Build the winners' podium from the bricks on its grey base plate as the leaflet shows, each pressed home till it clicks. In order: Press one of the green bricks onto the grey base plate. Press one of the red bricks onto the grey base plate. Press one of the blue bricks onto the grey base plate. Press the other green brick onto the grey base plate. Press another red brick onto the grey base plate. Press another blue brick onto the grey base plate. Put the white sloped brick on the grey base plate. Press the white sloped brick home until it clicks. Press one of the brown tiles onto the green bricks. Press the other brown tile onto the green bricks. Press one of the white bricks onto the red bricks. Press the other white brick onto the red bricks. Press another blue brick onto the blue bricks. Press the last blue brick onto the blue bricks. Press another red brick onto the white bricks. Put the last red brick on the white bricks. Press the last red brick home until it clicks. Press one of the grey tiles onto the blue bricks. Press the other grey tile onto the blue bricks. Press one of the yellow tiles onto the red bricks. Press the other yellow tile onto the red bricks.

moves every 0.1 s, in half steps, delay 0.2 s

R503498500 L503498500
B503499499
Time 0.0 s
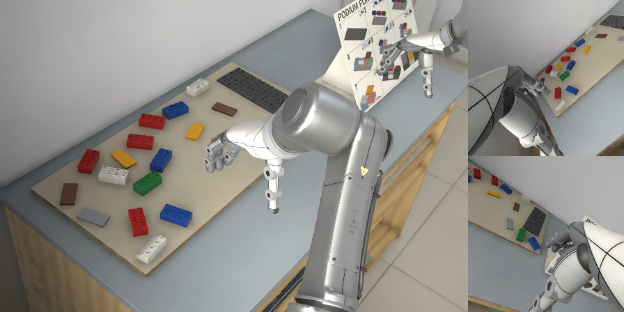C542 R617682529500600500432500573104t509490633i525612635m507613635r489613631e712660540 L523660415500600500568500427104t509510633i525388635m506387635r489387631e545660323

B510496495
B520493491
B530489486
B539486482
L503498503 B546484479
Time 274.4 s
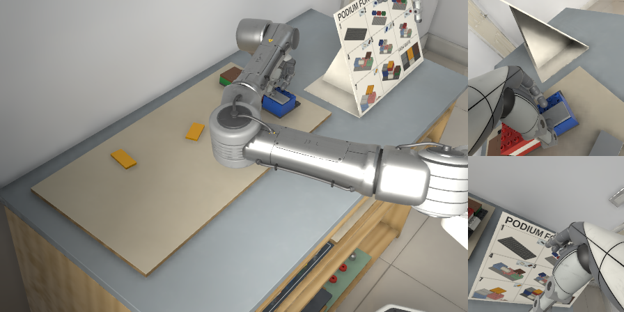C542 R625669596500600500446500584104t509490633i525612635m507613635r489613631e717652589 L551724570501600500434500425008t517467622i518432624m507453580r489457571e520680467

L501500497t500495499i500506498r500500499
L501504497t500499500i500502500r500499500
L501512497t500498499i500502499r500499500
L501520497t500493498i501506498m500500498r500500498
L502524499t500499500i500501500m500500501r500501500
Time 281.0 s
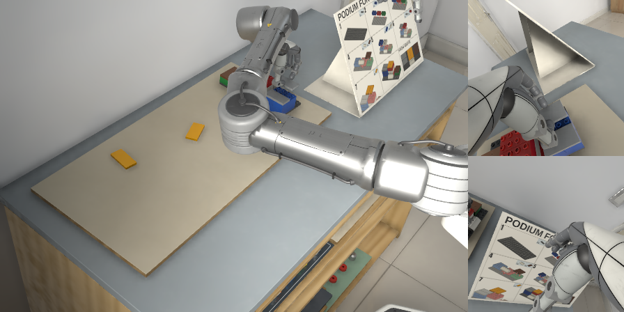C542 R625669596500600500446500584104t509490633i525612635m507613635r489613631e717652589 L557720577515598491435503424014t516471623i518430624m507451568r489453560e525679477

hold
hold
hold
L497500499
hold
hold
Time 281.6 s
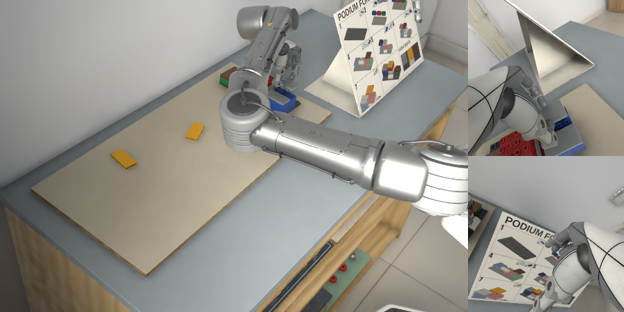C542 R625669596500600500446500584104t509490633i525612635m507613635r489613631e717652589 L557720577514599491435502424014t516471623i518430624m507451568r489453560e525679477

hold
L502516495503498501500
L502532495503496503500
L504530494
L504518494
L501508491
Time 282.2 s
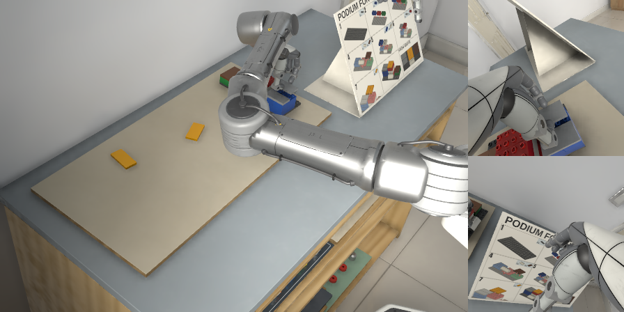C542 R625669596500600500446500584104t509490633i525612635m507613635r489613631e717652589 L557725577513599492436502423014t516471623i518430624m507451568r489453560e525682476

L496502491
L496498495
L497498499
L498498501
L498498501
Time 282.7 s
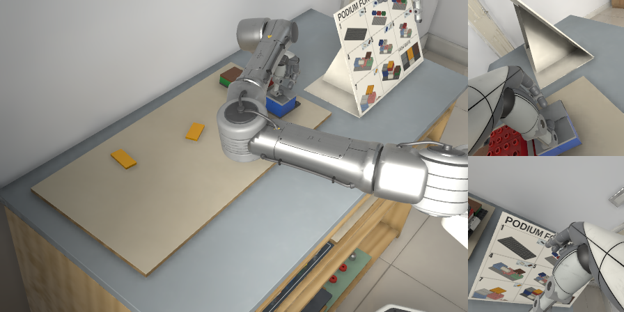C542 R625669596500600500446500584104t509490633i525612635m507613635r489613631e717652589 L557727576513599493436502423014t516470623i518430624m507451568r489453560e524682475

L496498501
hold
hold
L503498497
L503500497t501490497i501508497
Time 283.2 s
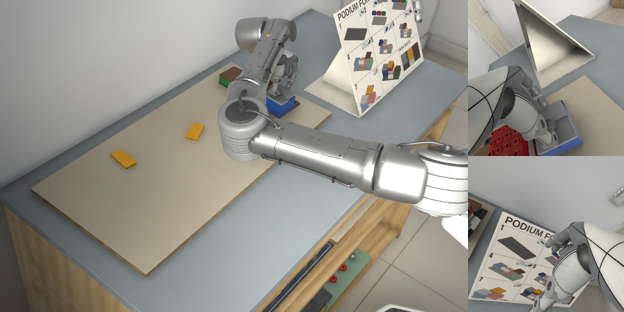C542 R625669596500600500446500584104t509490633i525612635m507613635r489613631e717652589 L556727576513599492436502423014t516471623i518430624m507451568r489453560e524682475

L503500497
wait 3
Lt501495499i501504499
L503496497t500500501i500501500
Lt500501500i500499500
L502494499
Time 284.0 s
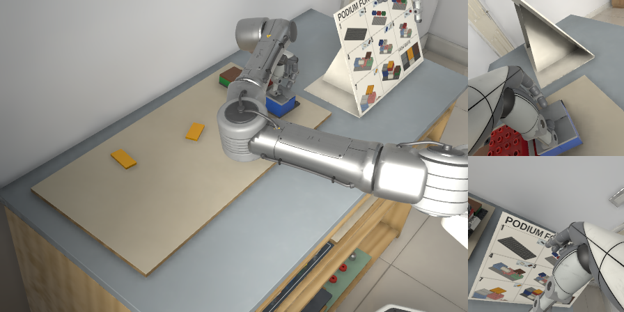C542 R624669596500600500446500584104t509490633i525612635m507613635r489613631e717652589 L556727576513599492436502423014t516470623i518430624m507451568r489453560e524682475

L502486499t500502500i500498500
L501480497t499504500i499495500m500501504r500502504
L499484498t500502500m500502508r500501505
Lt500501499m500502508r500501506
Lm500500507r500501506
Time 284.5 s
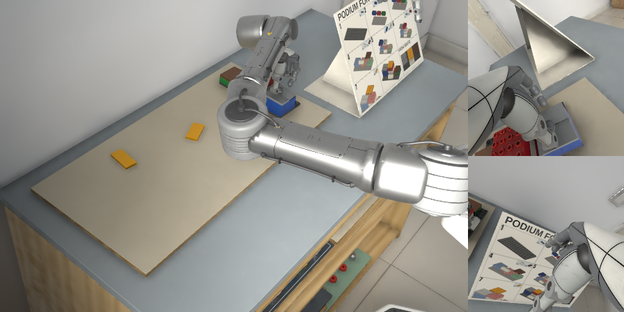C542 R625669596500600500446500584104t509490633i525612635m507613635r489613631e717652589 L556724576513599493436502423019t516474623i517425624m507453572r489455563e524681475

L501498497i500500499r500501505
L501498497501500502500t500498500i500503499m500499503r500501505
L501498497505502507500t501494500i501506500
L502500499508504514500t501491500i501509500
L502500499511504517500t500499500i500502500
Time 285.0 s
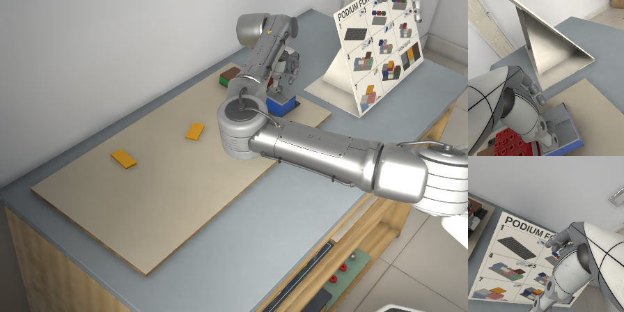C542 R625669596500600500446500584104t509490633i525612635m507613635r489613631e717652589 L556724576512599493436502423017t516473622i517426623m507453579r489456570e524681475

L504500499510504515500t500493498i501507497m500500499r500500499
L501500497505504509500t500499500i500501500m500500501r500501500
L500500500t501496501i501504501
L502504499t500499500i500501500m500500501
L501512497t501489496i502511495m500500497r500499498
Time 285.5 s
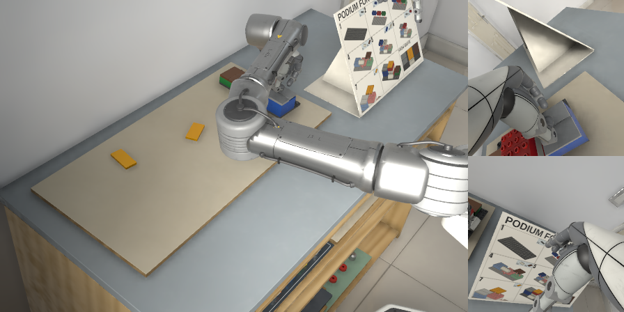C542 R625669596500600500446500584104t509490633i525612635m507613635r489613631e717652589 L556725576500600500433500426006t517465622i518434623m507453580r489457571e523680474

L501520497t500498500i500501500m499500500r500499500
L501524497t500495499i500504499m500500499r500499499
L501526497t499504502i499496503m500500502r500500501
L501534497t499505503i499495504m500500501
L499534498t499505503i499495504
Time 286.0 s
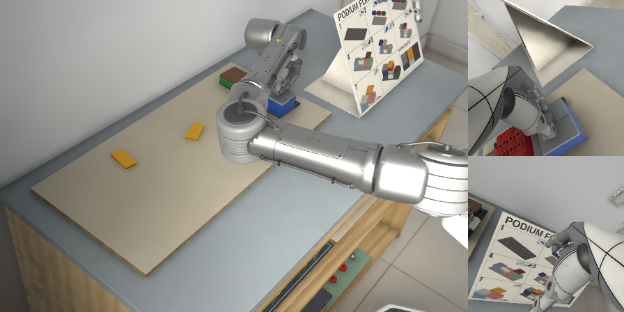C542 R625669596500600500446500584104t509490633i525612635m507613635r489613631e717652589 L556728577500600500433500426000t518459620i520440620m507453579r489456570e524683473

L499530496498500501500t499501502i499498502m500500499r500500499
Lt500498501i500501501m500500496r500500497
Lt500497500i500502500
L500526496t500496500r500500497
L501500497t499502502i499495503m500501500r500500499
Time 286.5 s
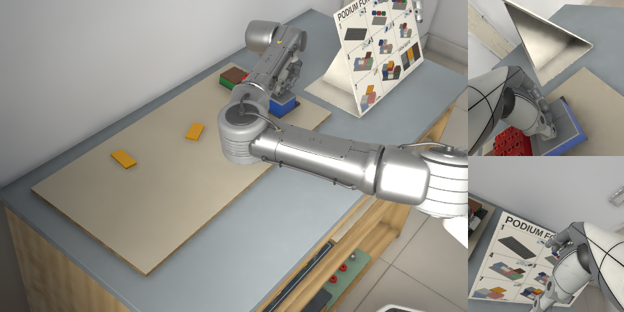C542 R625669596500600500446500584104t509490633i525612635m507613635r489613631e717652589 L556729577500600500433500425000t518459619i520442620m507453577r489456569e524683474

L499472496500498500500t497512503i497485504m500500502r500500502
L488458490502484499500t497520503i497478504r500500504
L474456478503468501500t497517502m500500502e479472463
L460472468500456500500m500500503
L449486466500450500500
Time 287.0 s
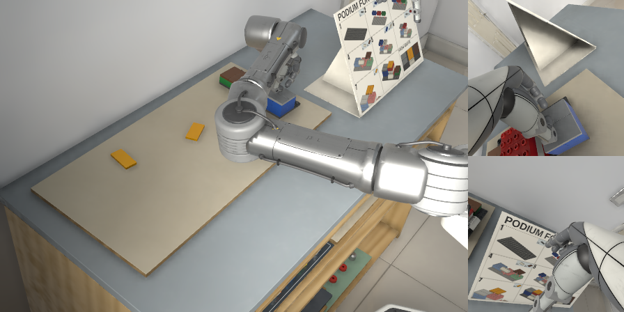C542 R624670596500600500446500584104t509490633i525612635m507613635r489613631e717652589 L554724576500600500440500420016t516472622i517426623m507453578r489456570e521679469

L444496466500450500500
L447496467500450500500
L449496466500450500500
L448498464500448500500
L448498464500448500500
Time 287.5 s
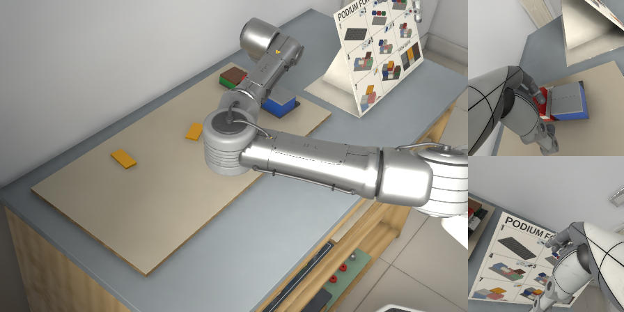C542 R624669596500600500446500584104t509490633i525612635m507613635r489613631e717652589 L540721567500600500482500402025t515478622i517421624m507453581r489456571e516677455

L447500467501448502500
L447500467501450502500
L449500466498450501500
L449500466498450501500
L449500466498448501500
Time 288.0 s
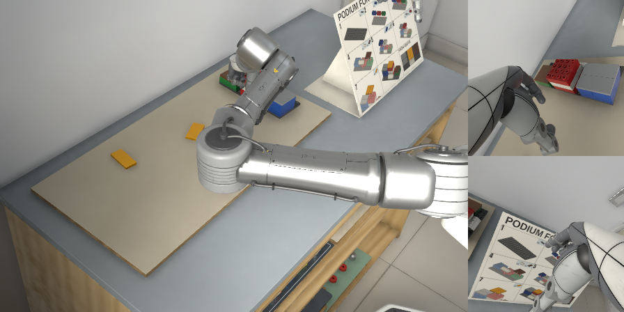C542 R624669596500600500446500584104t509490633i525612635m507613635r489613631e717652589 L525721558500600500530500405025t515478622i517421624m507453581r489456571e514678445

L449500466498448501500e499500492
L447500467499448503500e499496498
L447504467499450503500
L449508466498450501500
L451516467498448501500
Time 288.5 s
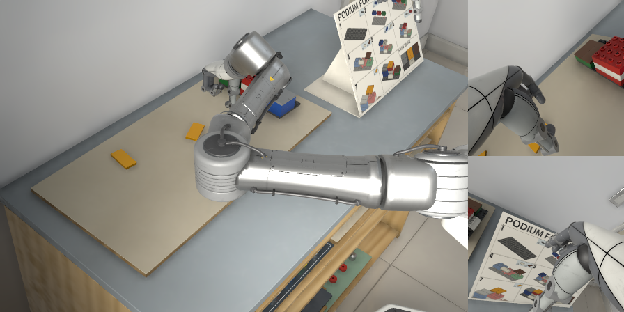C542 R624669596500600500446500584104t509490633i525612635m507613635r489613631e717652589 L510721549500600500572500430025t515478622i517421624m507453581r489456571e514678442

L455524472498450501500
L468532478498456501500
L482532487498464501500
L493520494498480501500
L501506497
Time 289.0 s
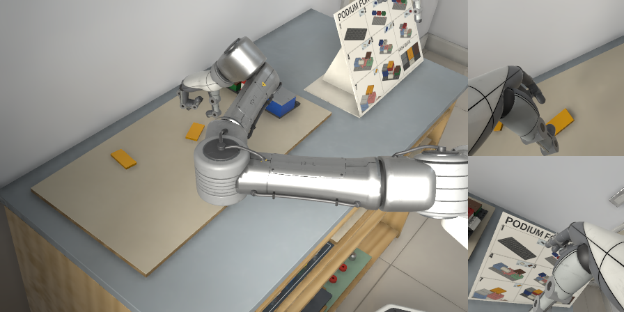C542 R624669596500600500446500584104t509490633i525612635m507613635r489613631e717652589 L498727542501600500595500468025t515478622i517421624m507453581r489456571e514683444

hold
hold
hold
hold
hold
L502498499
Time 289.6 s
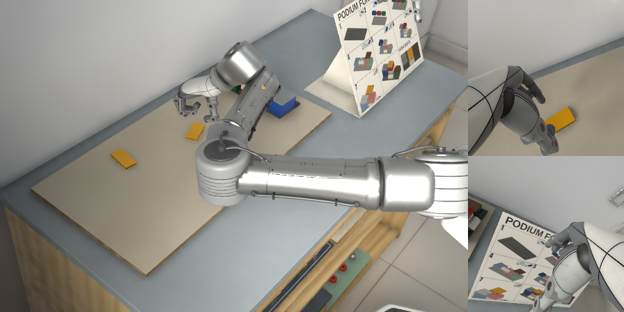C542 R624669596500600500446500584104t509490633i525612635m507613635r489613631e717652589 L498729541500600500596500473025t515478622i517421624m507453581r489456571e515683445

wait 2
L503528501
L503554501
L502552499500498500500
L501532497
L503514497
hold
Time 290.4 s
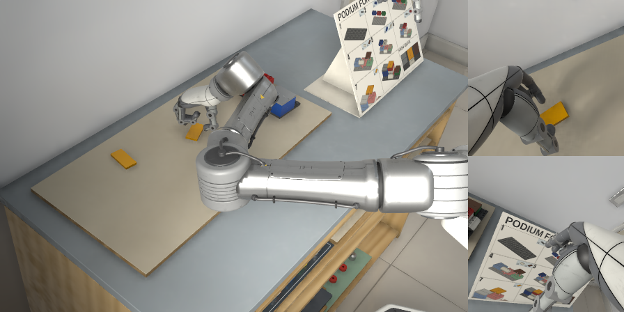C542 R624669596500600500446500584104t509490633i525612635m507613635r489613631e717652589 L498738542501600499597499474025t515478622i517421624m507453581r489456571e516689445

L502498499
hold
Lt500498500i500502500
Lt501494500i500505500
hold
Lt501495500i501505500
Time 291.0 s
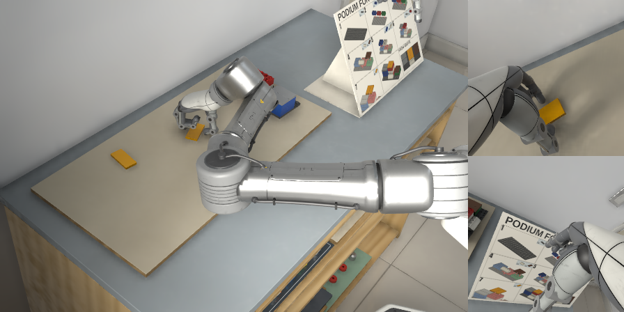C542 R624669596500600500446500584104t509490633i525612635m507613635r489613631e717652589 L498740542500600500597500474024t515477622i517422624m507453581r489456571e516689445

Lt501495500i501505500
Lt501495500i501505500
Lt501495500i500505500
Lt500498499i500502499
Lt500495498i500504498m500500498r500500498
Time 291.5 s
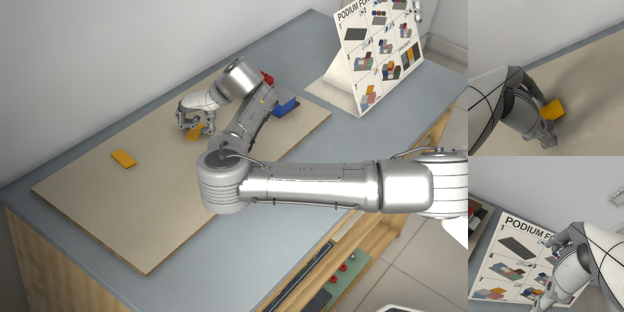C542 R624669596500600500446500584104t509490633i525612635m507613635r489613631e717652589 L498740542500600500597500474013t516470623i518429624m507453581r489456571e516689445

Lm500500496r500500497
Lt501493498i501505498r500500497
L502492499t501493498i501506498m500500496r500500497
L502482499t501492498i501507498m500500497r500500497
L502472499502502499500t501491498m500500497r500500497
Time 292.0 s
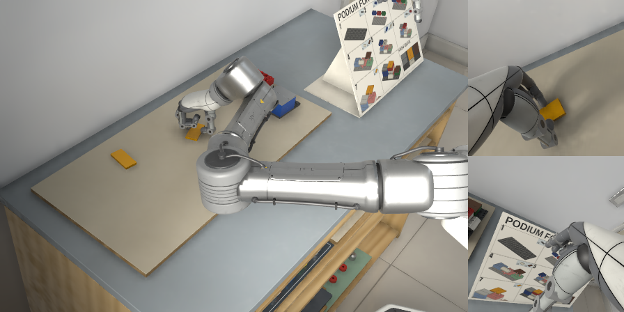C542 R624669596500600500446500584104t509490633i525612635m507613635r489613631e717652589 L498739542500600500597500474013t516470622i518429623m507453576r489456567e516689445

L502464499503504501500t500491497i501508497m500500497r500500497
L507452502503508501500
L514440510504510499500t501492498m500500497r500499497
L528432524504514499500
L546432542506518498500t500492498m500500497r500499498
